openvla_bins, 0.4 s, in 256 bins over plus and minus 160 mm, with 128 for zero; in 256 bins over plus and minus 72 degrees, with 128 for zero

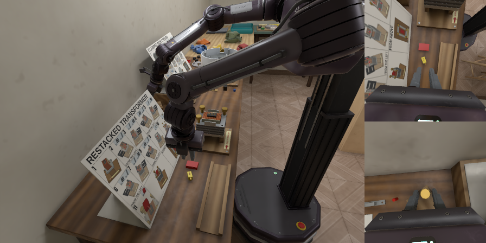R -183 -124 1141, -36 70 62, 27 -56 78, 34. L 20 116 686, 13 64 75, 96 10 -25, 20. Base. Camera 629, -6 -82 -57

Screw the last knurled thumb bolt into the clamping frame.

128 129 129 128 128 128 1 128 128 128 128 128 128 46 128 128 128
